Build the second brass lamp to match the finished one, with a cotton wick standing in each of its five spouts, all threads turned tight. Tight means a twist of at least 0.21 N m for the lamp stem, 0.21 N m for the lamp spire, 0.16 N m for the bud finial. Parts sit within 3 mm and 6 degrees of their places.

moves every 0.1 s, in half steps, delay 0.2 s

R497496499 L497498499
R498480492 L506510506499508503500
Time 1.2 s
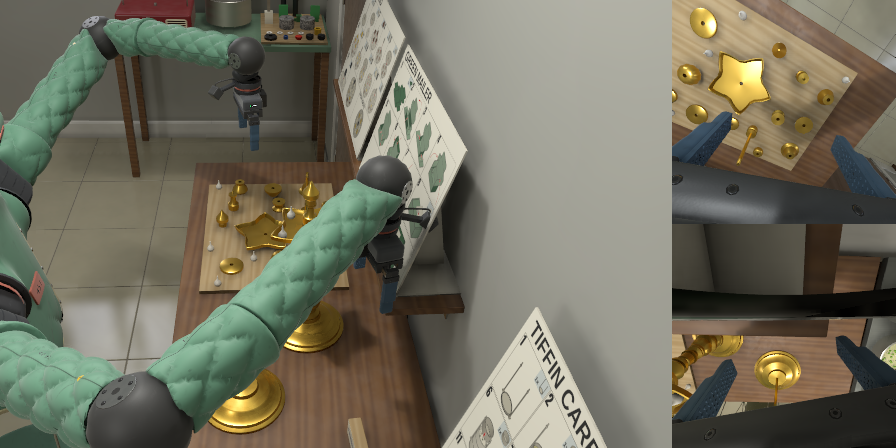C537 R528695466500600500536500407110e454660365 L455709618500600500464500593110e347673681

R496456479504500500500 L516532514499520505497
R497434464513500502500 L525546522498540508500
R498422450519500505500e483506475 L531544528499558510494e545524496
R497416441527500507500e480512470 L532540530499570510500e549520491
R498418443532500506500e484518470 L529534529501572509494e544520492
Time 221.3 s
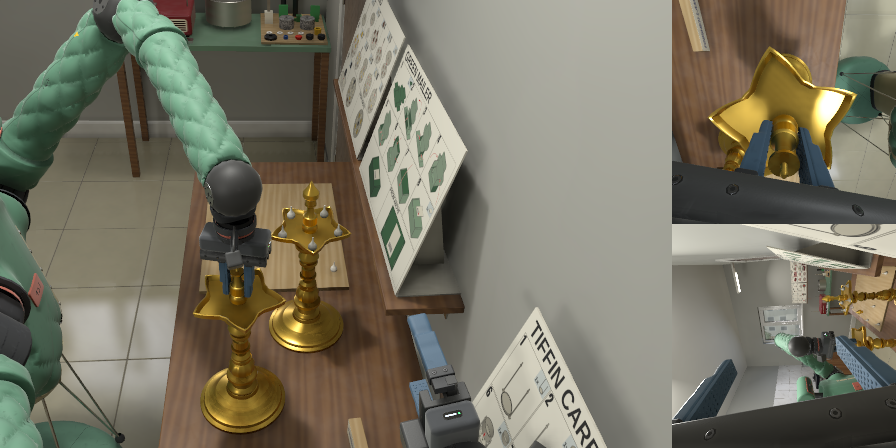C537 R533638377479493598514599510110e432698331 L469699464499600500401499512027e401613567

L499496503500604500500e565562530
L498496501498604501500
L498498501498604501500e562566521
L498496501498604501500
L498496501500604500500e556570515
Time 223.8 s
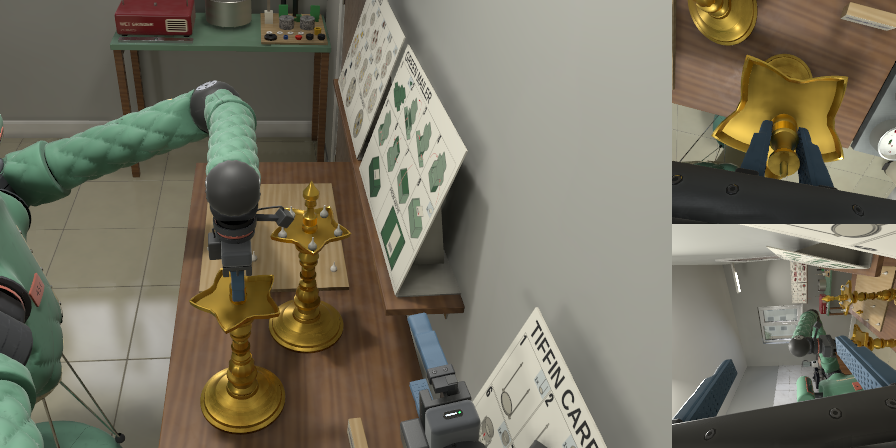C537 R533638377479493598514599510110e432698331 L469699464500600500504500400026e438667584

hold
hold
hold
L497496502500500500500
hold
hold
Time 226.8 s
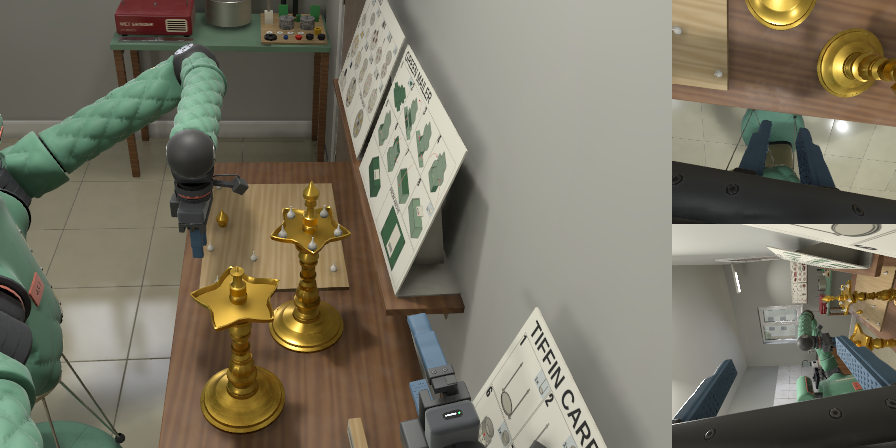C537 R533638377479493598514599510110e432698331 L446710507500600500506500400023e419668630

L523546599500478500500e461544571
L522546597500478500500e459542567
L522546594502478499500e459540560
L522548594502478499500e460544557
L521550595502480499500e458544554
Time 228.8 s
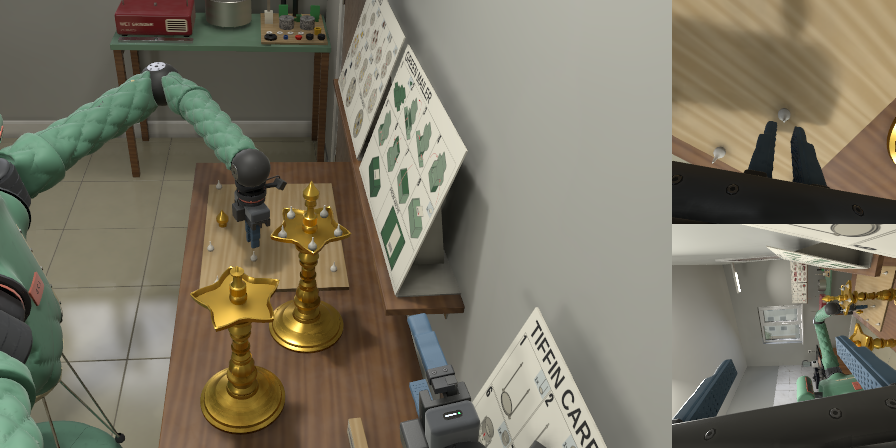C537 R533638377479493598514599510110e432698331 L463757569500600500549500413017e387700671

L497532502
L497518502
L498506501
hold
hold
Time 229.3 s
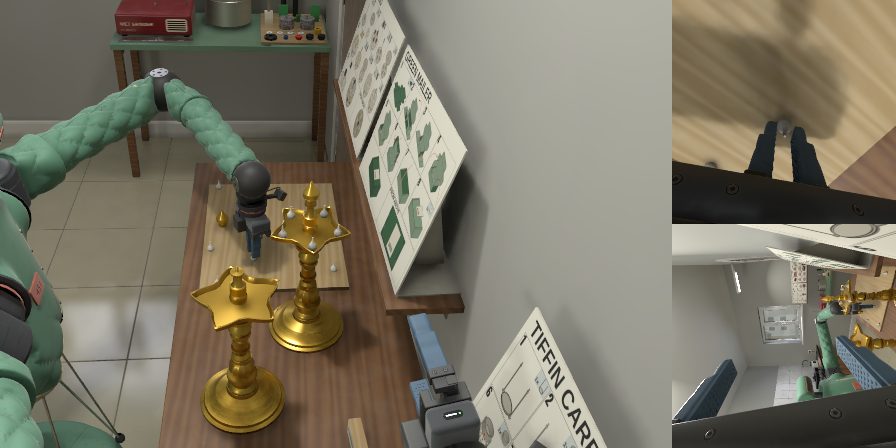C537 R533638377479493598514599510110e432698331 L463764570500600500549500413017e387704671

L497498502500500500483
hold
hold
hold
hold
hold
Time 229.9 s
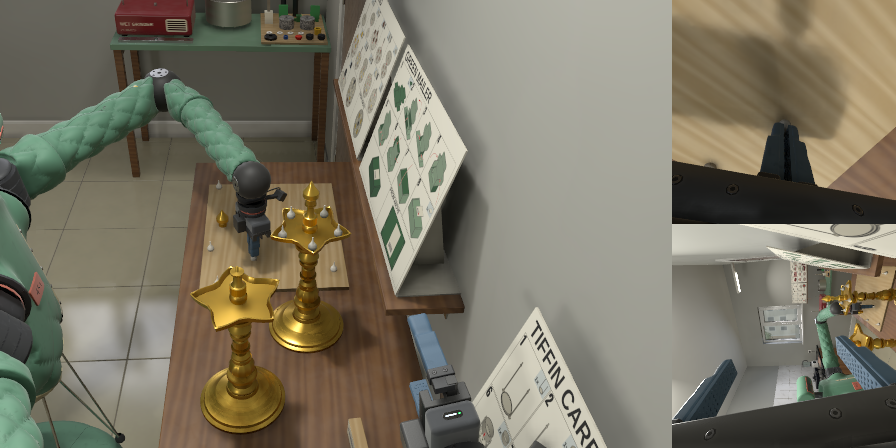C537 R533638377479493598514599510110e432698331 L463764570500600500549500413002e387704671

hold
hold
L500498500
hold
hold
hold
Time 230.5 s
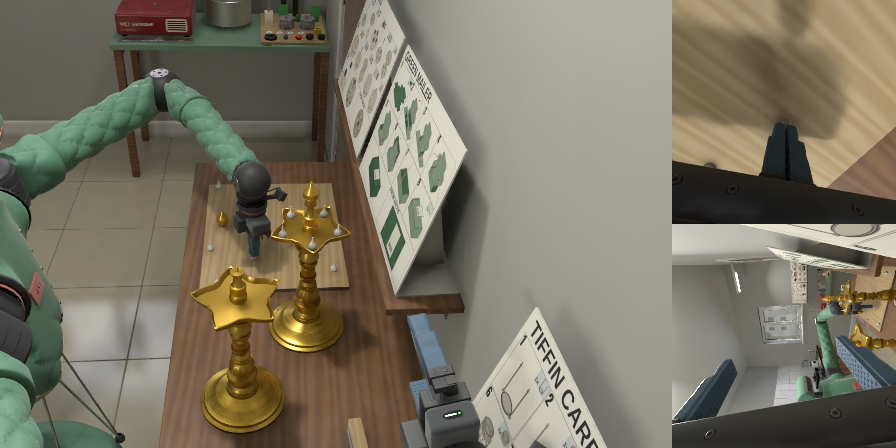C537 R533638377479493598514599510110e432698331 L463764570500600500549500413001e387704671

L494470494e511486491
L487442482e513470487
L480424460e524460478
L477424444e535460469
L477426432e547458457
L478432426
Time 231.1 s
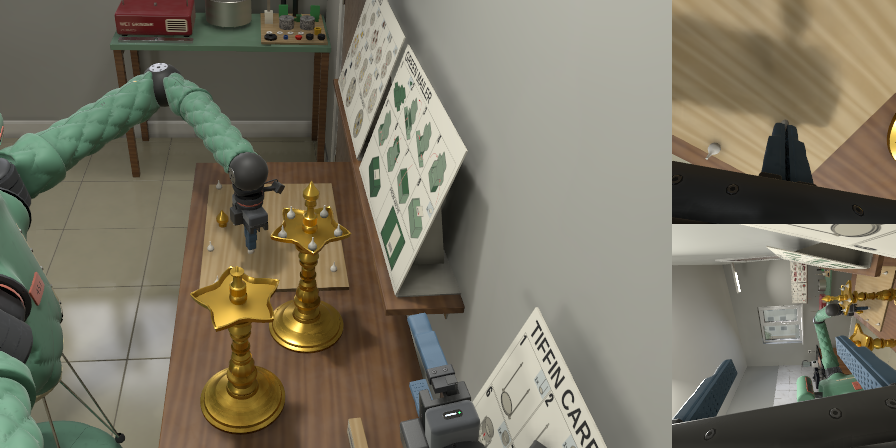C537 R533638377479493598514599510110e432698331 L460752563500600500549500413001e391695667

L482432420
L485438418
L487440417e557460440
L485440413e555454433
L484440416e551456434
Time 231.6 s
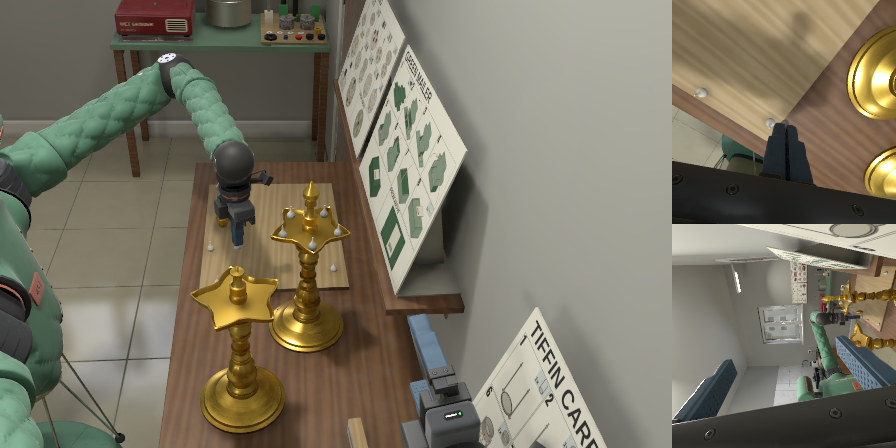C537 R533638377479493598514599510110e432698331 L456736545500600500549500413001e400686658

L485440418e551460429
L487440417e550462428
L487440417e546460425
L485440418e542458423
L486438415e540458419
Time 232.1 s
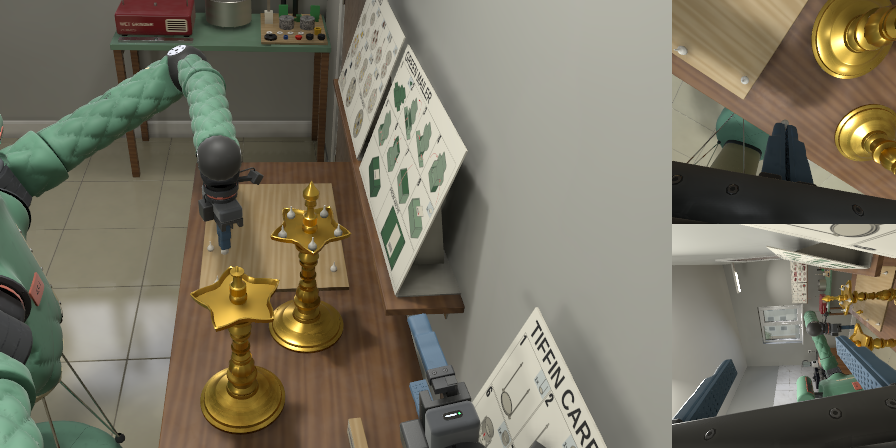C537 R533638377479493598514599510110e432698331 L453719519500600500549500413001e414671637

L487438417e537462419
L487440417e534464418
L488440416e531464413
L491442416e527464413
L495442414e526466409
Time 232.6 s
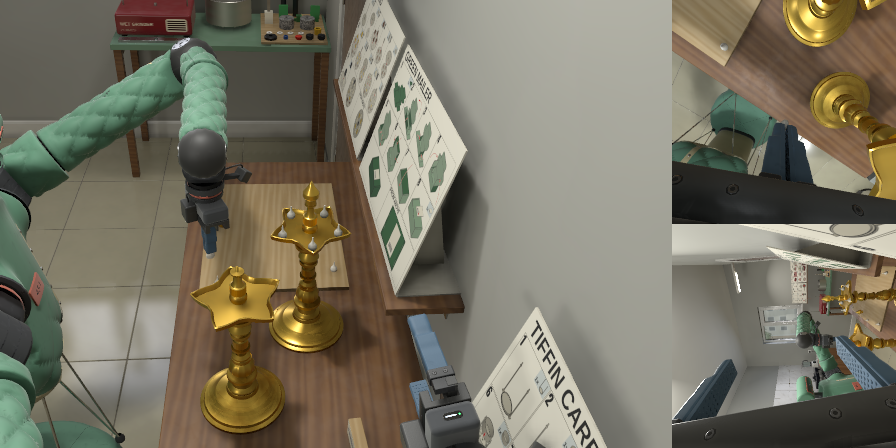C537 R533638377479493598514599510110e432698331 L450705498500600500549500413001e421660620

L497442410e526468404
L503448409e526474400
L509452408e524478397
L522464409e524488397
L534480414e525498398
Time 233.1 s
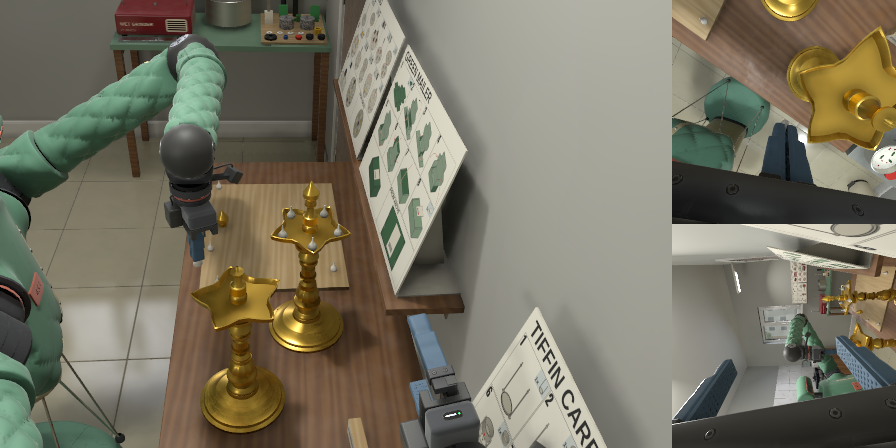C537 R533638377479493598514599510110e432698331 L450689472500600500549501413001e427648592

L549504423e529514405
L557526440e531528420
L548540464e529534447
L530540484e523530469
L511524495
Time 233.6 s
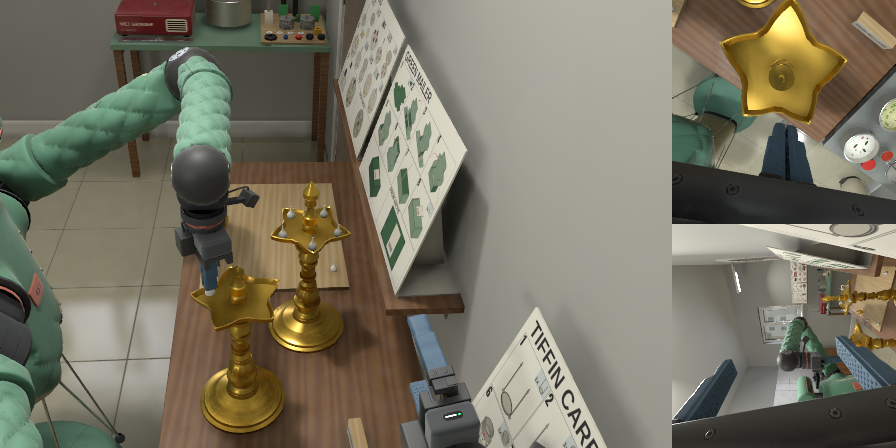C537 R533638377479493598514599510110e432698331 L462689451499600501549501413001e432650573

hold
L497498502
hold
L498500501
L497510502
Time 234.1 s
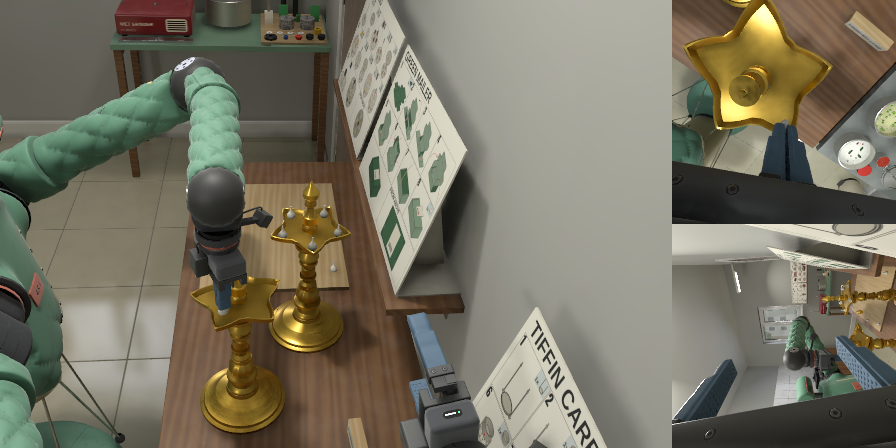C537 R533638377479493598514598510110e432698330 L465694450500600500549500413001e433651572

L497520502500498500500
L497522502
L497516502
L497508502
L497502502
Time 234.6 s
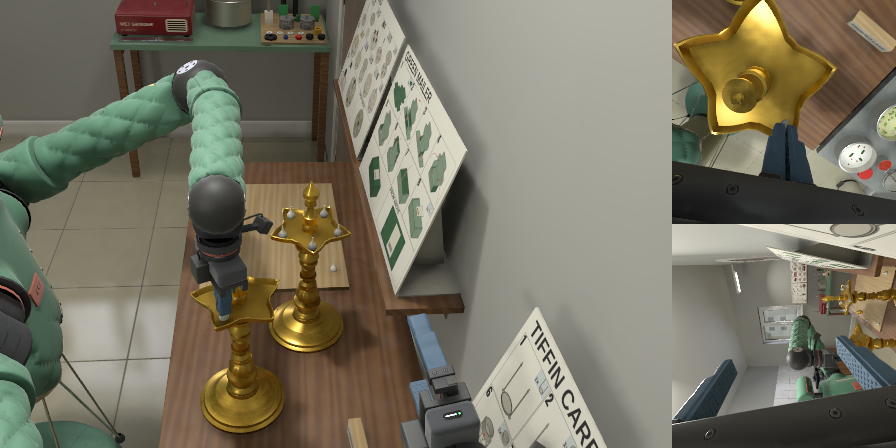C537 R533638377479493598514599510110e432698331 L465698450500600500550500413001e434653572

L496500500
hold
hold
L497498502
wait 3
L498498501500500500513
hold
hold
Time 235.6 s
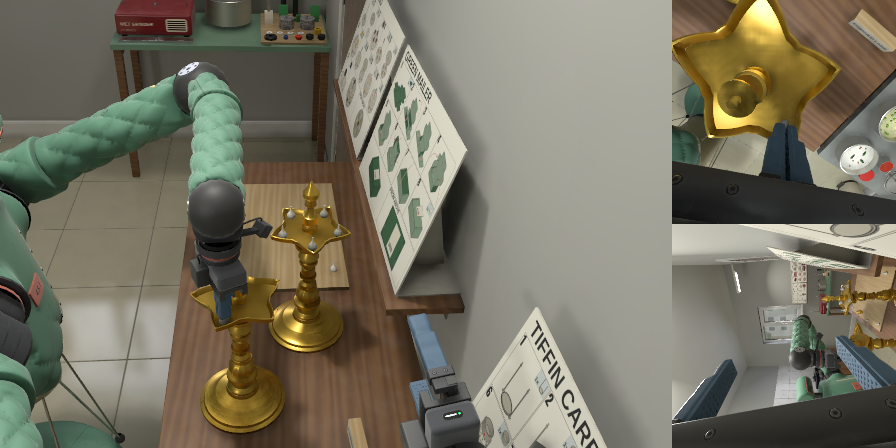C537 R533638377479493598514599510110e432698331 L465699450500600500550500413001e435654573

hold
L497496502
hold
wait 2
L486474511
L472452524
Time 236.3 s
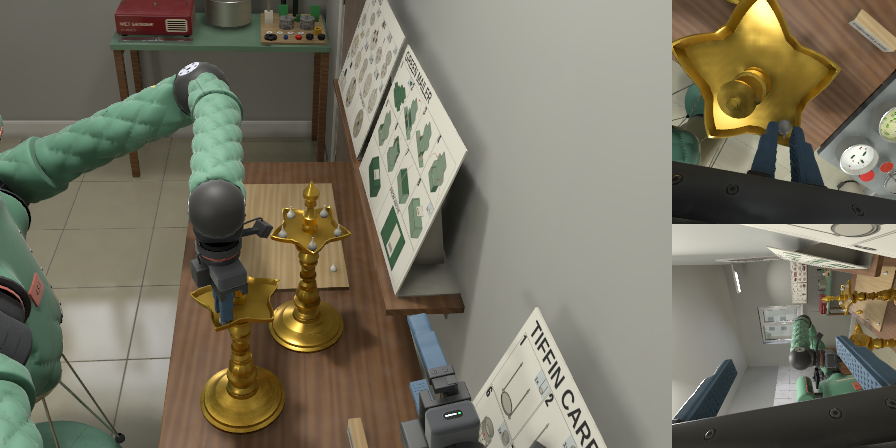C537 R533638377479493598514599510110e432698331 L465699450500600500550500413014e435654573

L455454549499502498500e485484537
L442472573e483492564
L439490591500504500500e483504580
L444508593501506502500e486516581
L451520593501506502500e486524584
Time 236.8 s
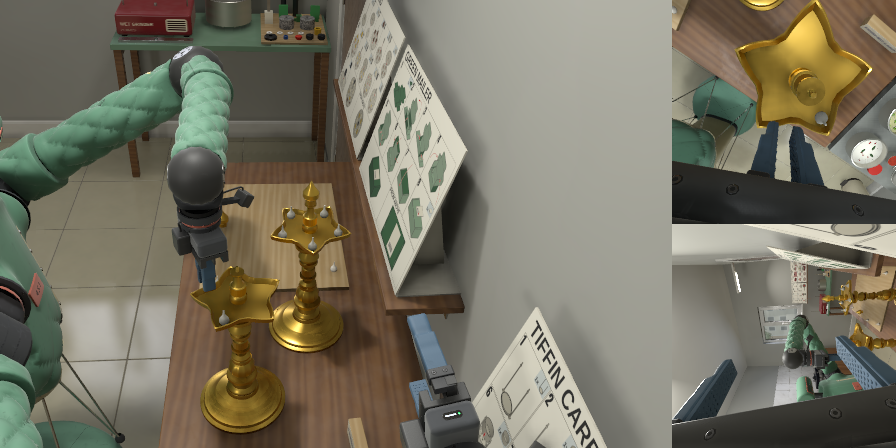C537 R533638377479493598514598510110e432698331 L455692462501600500549499413014e430650584

L458530596501506502500e485532587
L465538596501506502500e485538587
L474546596500506500503e486546584
L481554591500506500500e485552579
L486558588501506502500e484554578
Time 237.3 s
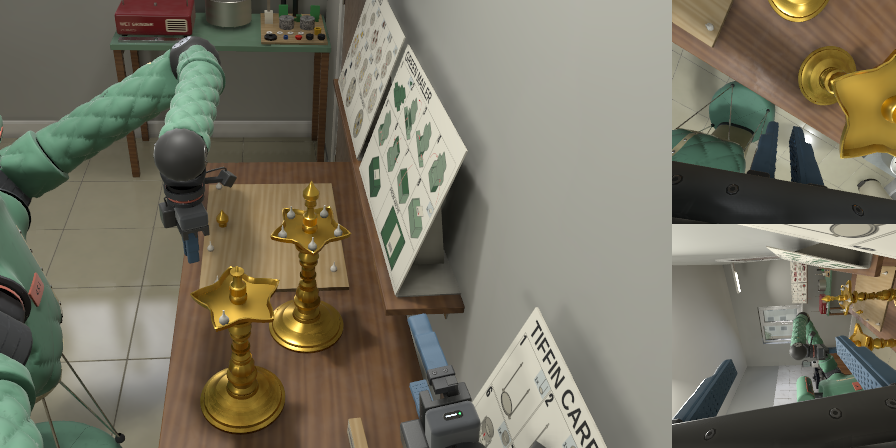C537 R533638377479493598514599510110e432698331 L445700487500600500544500410014e424655609

L491562585501506502500e484556573
L494566586501508502500e479560574
L496566585500508500500
L496568585500506500500
L498568581500506500500
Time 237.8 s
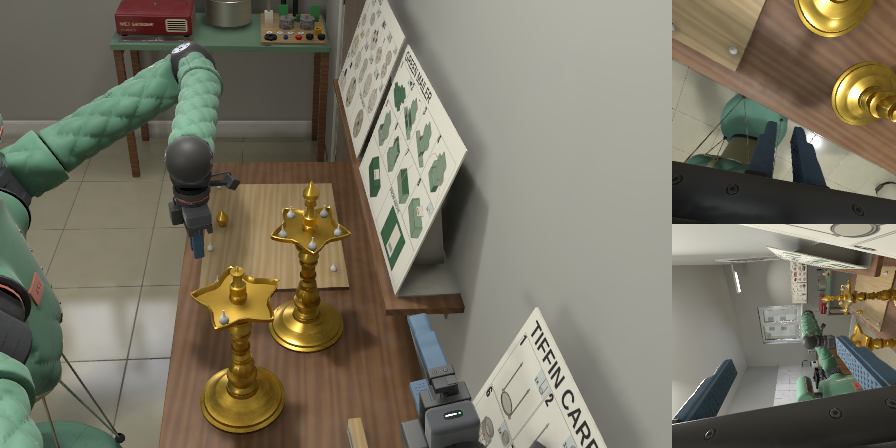C537 R533638377479493598514599510110e432698331 L442717511500600500538500407017e417668632

L500570577502506499500e470556558
L502574576502506499500e466554556
L503574573500504500500
L505578570500504500500
L505578562500504500500
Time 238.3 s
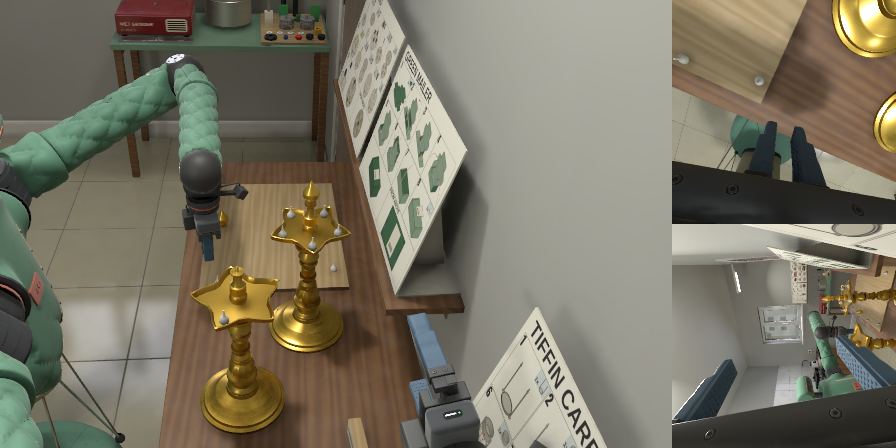C537 R533638377479493598514599510110e432698331 L443737532500600500533500406017e407684651

L503568543e482546525
L502554527
L500526512
L498508504
hold
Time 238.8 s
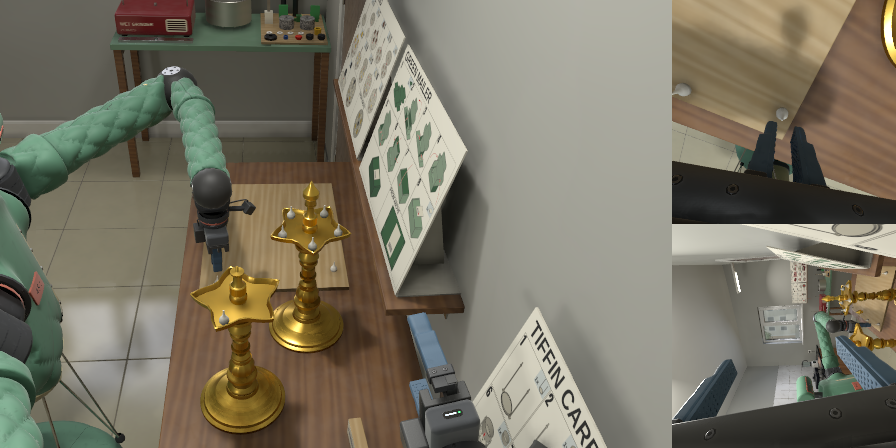C537 R533638377479493598514599510110e432698331 L444755544500600500531500405017e399698662

hold
L497516502
L495534503502502499500
L497538502
L497530499
L497518499
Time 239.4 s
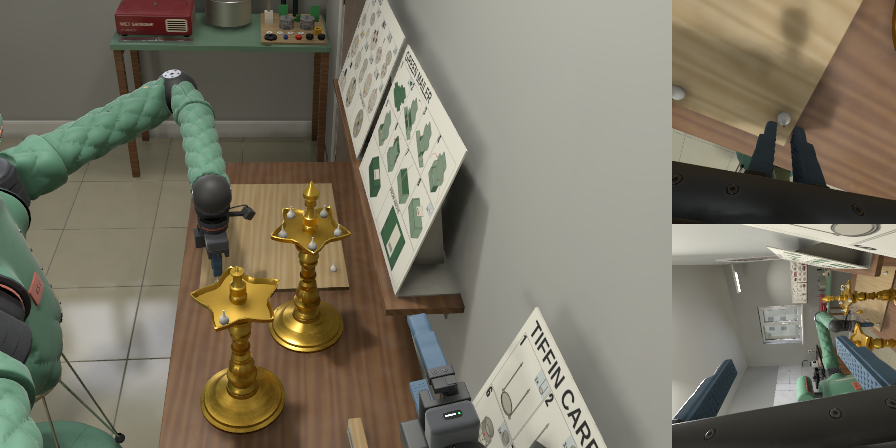C537 R533638377479493598514599510110e432698331 L444759545500600500531500405017e399701662

hold
hold
L497498502500500500483
hold
L498498501
hold
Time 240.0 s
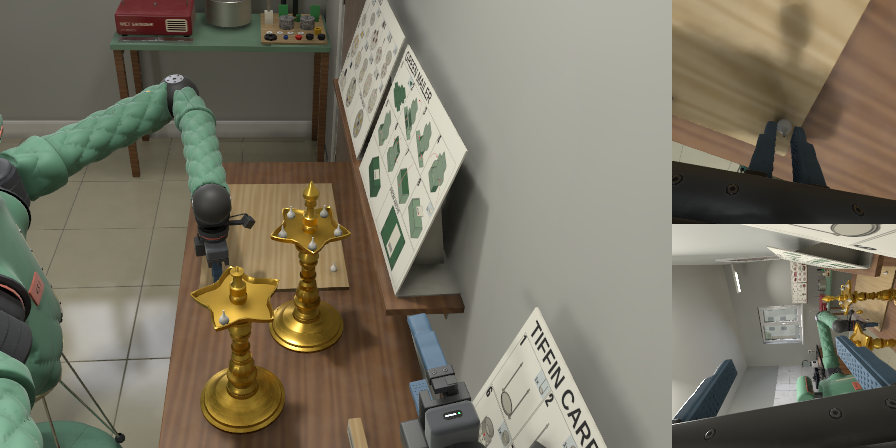C537 R533638377479493598514599510110e432698331 L444764545500600501530501405017e400704662

hold
hold
hold
hold
hold
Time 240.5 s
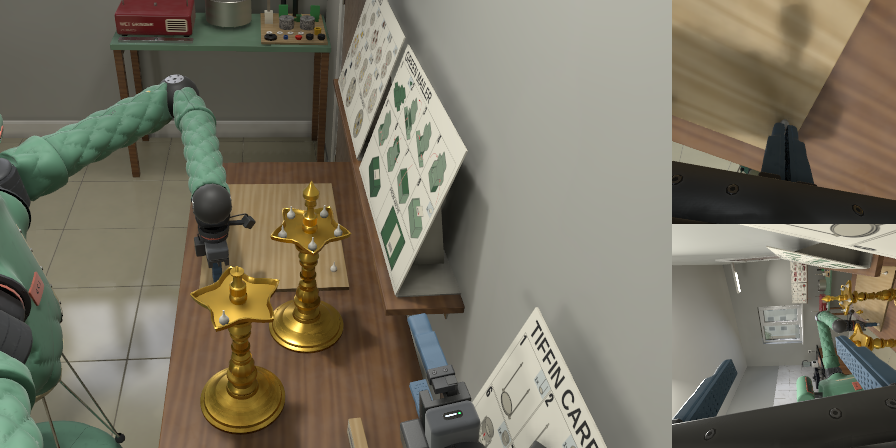C537 R533638377479493598514599510110e432698331 L444764545500600501530501405001e400704662

L501468497
L503436493e509464488
L505414485e514450480
L508400479e518446475
L512396474e522448470
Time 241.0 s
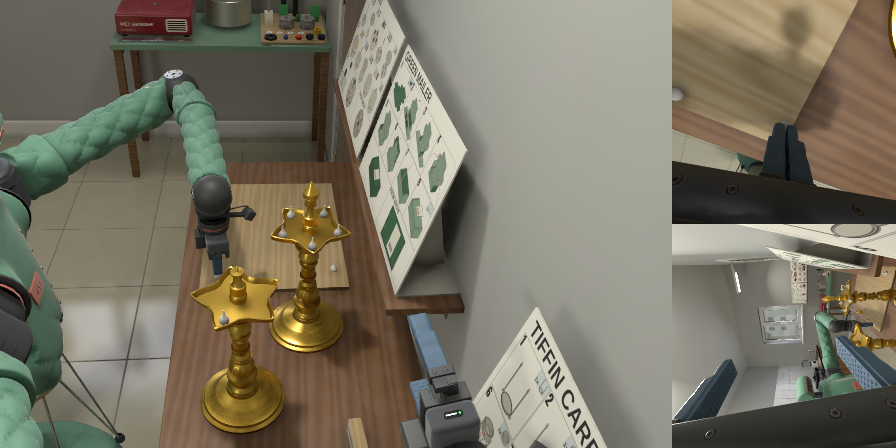C537 R533638377479493598514599510110e432698331 L445753543500600501530501405001e400697660

L515398470e526450465
L515404467e528452462
L517406462e531450455
L518408454e536452448
L520412445e540452438
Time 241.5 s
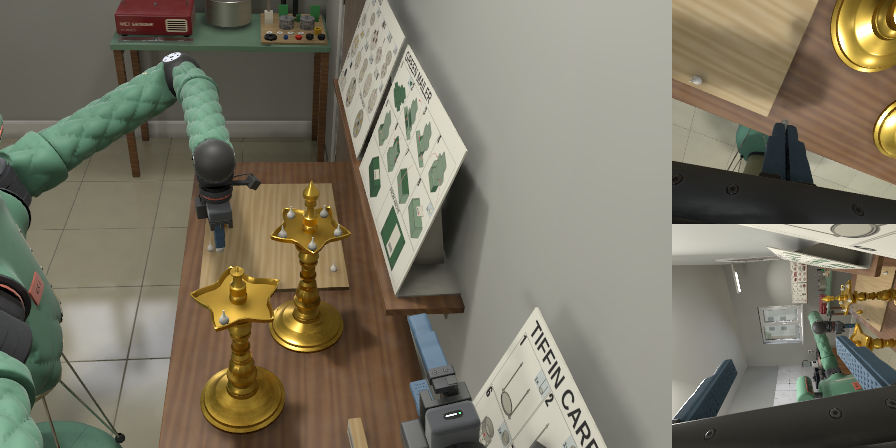C537 R533638377479493598514599510110e432698330 L450727534500600501530501405001e406681652

L522420437e543454432
L524426432e545458428
L523430427e546462422
L522436425e546466418
L523436418e545464412
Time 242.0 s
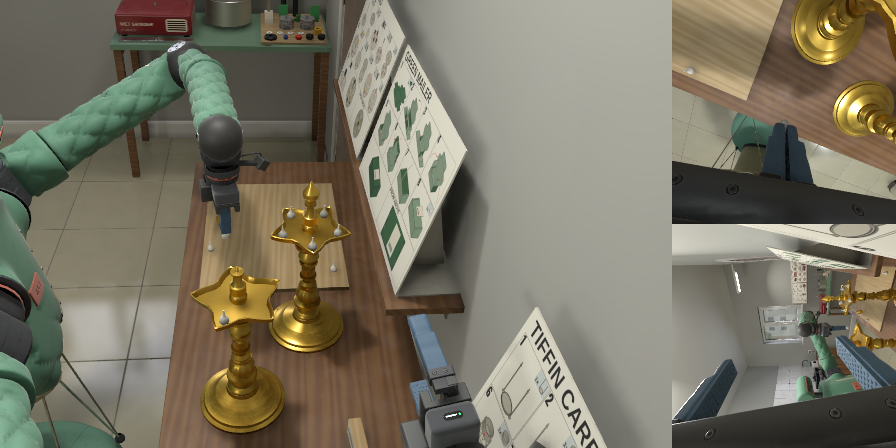C537 R533638377479493598514599510110e432698331 L456706517500600501530501405001e415668634

L521438419e538464413
L523436418e537464407
L528440422e534470406
L536448422e535478404
L545460421e536486401
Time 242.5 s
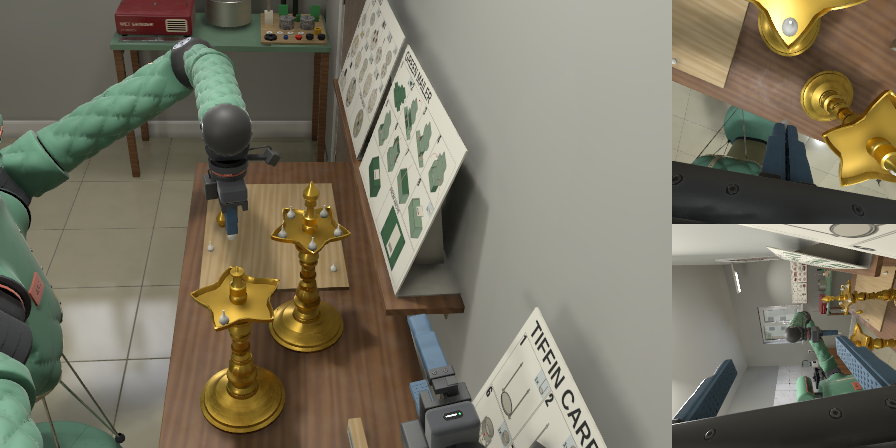C537 R533638377479493598514599510110e432698330 L463691496500600501530501405001e422659616

L554470420e535490396
L557480421e535498396
L558490418e535506392
L549502416e531510394
L527524418e529518405
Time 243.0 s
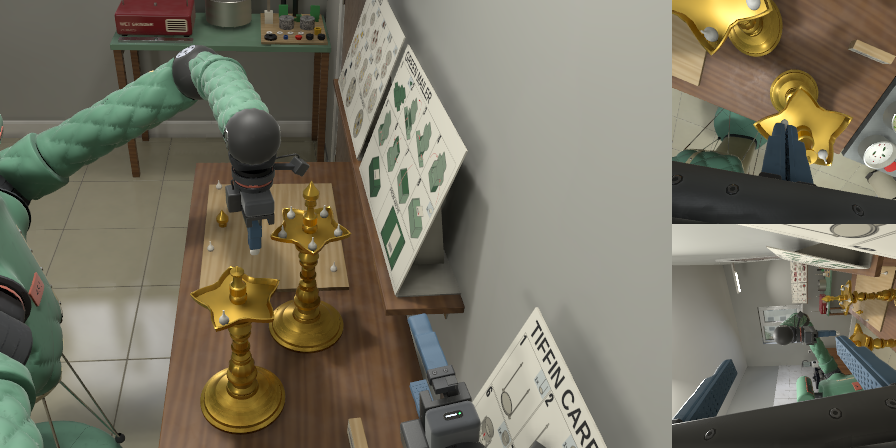C537 R533638377479493598514599510110e432698331 L479682472499600501530501405001e431653586

L505542427e526524423
L491550447e523530449
L488544472e519528470
L489528490
hold
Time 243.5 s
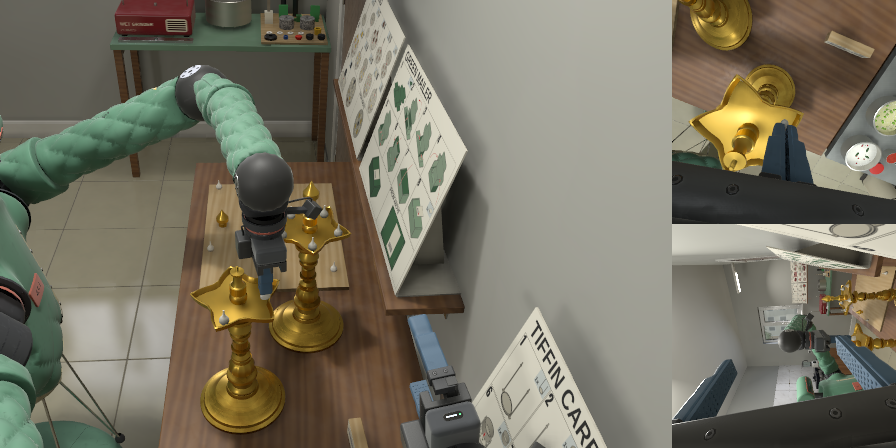C537 R533638377479493598514599510110e432698331 L482692455500600501530501405001e435656572

hold
hold
L497512502
L497528502500498500500
L497526502
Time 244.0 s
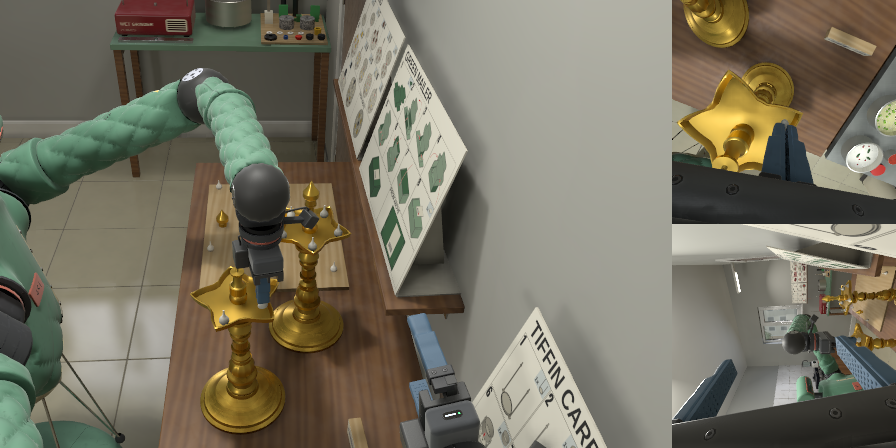C537 R533638377479493598514599510110e432698330 L481694455500600501530501405001e436657572

L497514502
L497504502
hold
hold
hold
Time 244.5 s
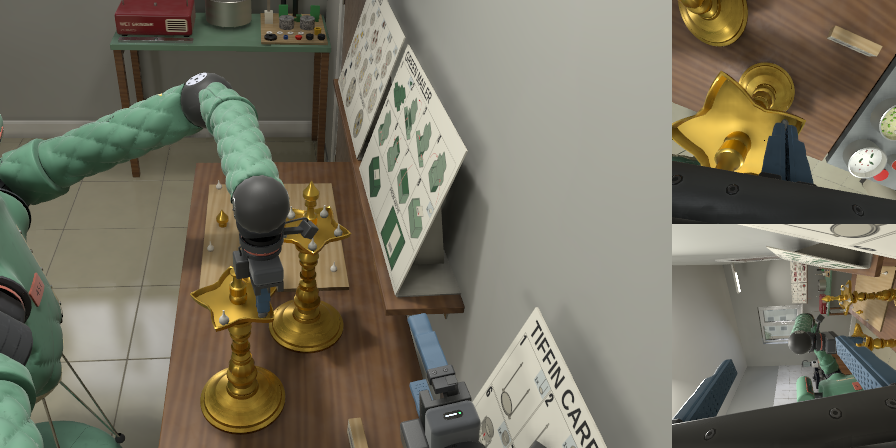C537 R533638377479493598514599510110e432698330 L481700455500600501531501405001e438660573

L497498502500500500513
hold
hold
L498496501
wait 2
L494468513e498492492
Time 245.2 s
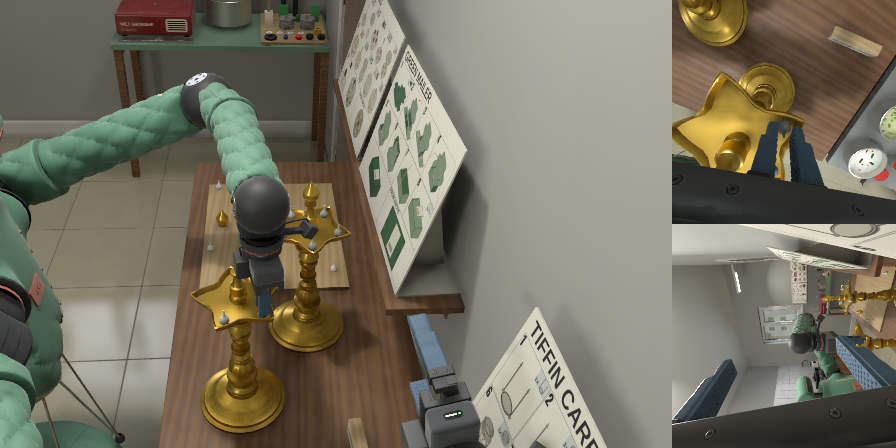C537 R533638377479493598514599510110e432698331 L481700455500600501531501405014e438660573

L493442530e490480506
L489436558499498498500e487480532
L485446582500496500500e482488555
L480462601500494500500e481496573
L478478605500492500500e479504581
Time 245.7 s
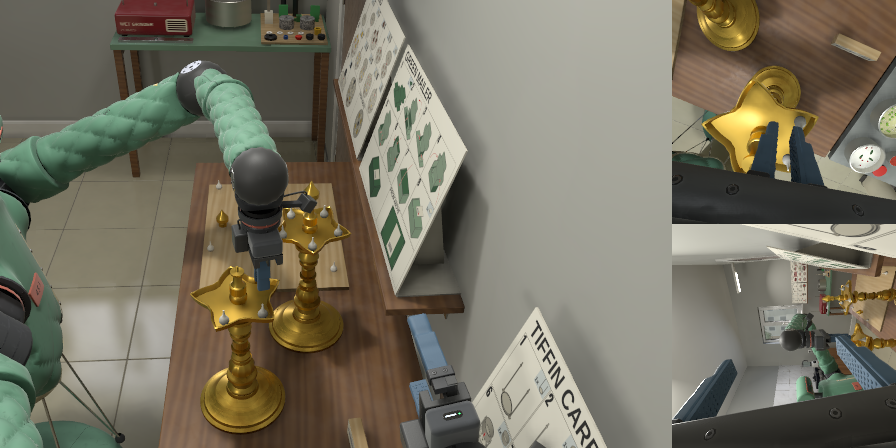C537 R533638377479493598514598510110e432698330 L479688466500600501532501405014e433654582

L474490607500492500500e478508586
L473498606501492502500e477512585
L472504604501490502500e474516584
L471506607500490500500e470520586
L472510604500490500500e468522583
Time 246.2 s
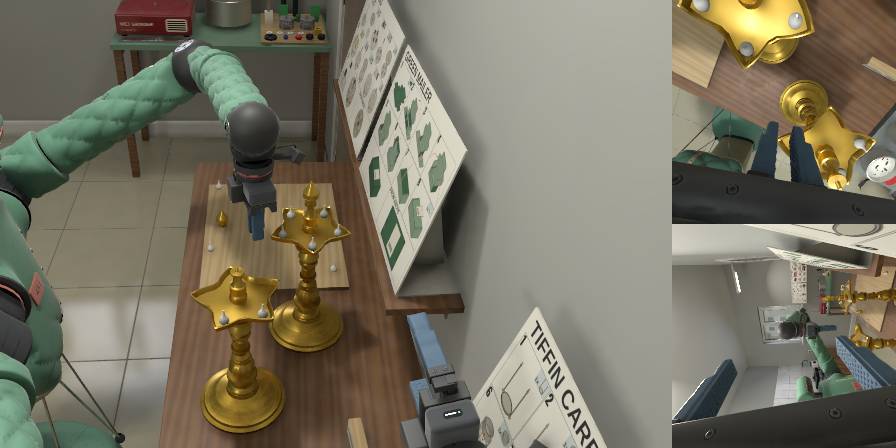C537 R533638377479493598514599510110e432698330 L473686494500600501540501408014e424655609

L472512604501488502500e465524580
L471516607501488502500e460526581
L470518605500488500500e457528580
L470520605500488500500e455530579
L471522602500488500503e453530573
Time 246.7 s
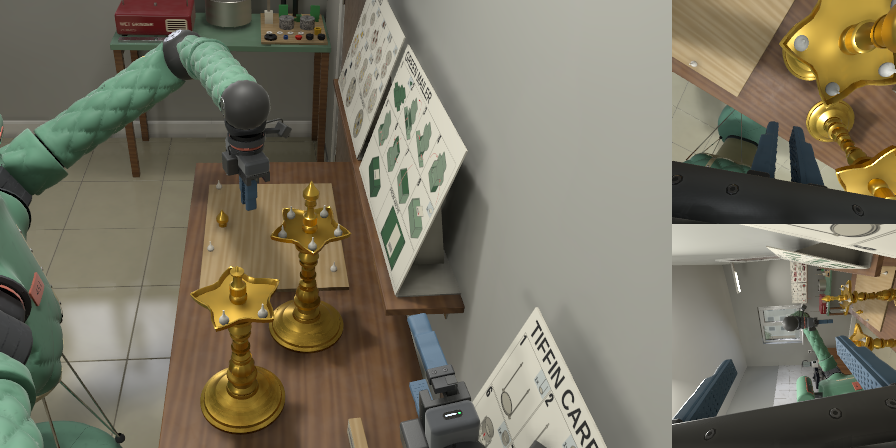C537 R533638377479493598514599510110e432698331 L467690520500600501548500412014e414659629

L472524604501486502500e447532575
L472526599501486502500e447534570
L472528599500488500500e445536567
L472528599500488500500e441536564
L470532600500486500500e440538560
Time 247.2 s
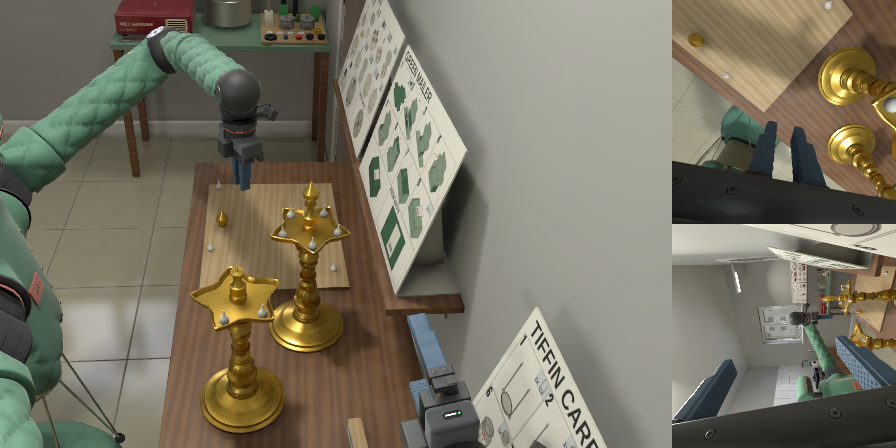C537 R533638377479493598514599510110e432698331 L460698547500600500559500419017e398666651

L471534598500486500500e439542558
L471536598500486500500e438540552
L468538597501486502500e432538551
L469540594501486502500
L467542593500488500500
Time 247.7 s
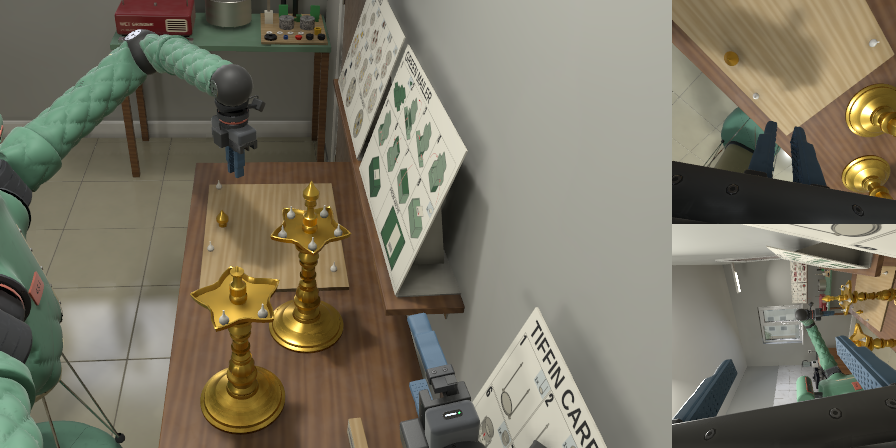C537 R533638377479493598514599510110e432698331 L452709576500600500570500428017e374678673

L467544595502488499500
L467544593502488499500e428536535
L467548593500488500500
L465548589500488500500
L466550591500488500500
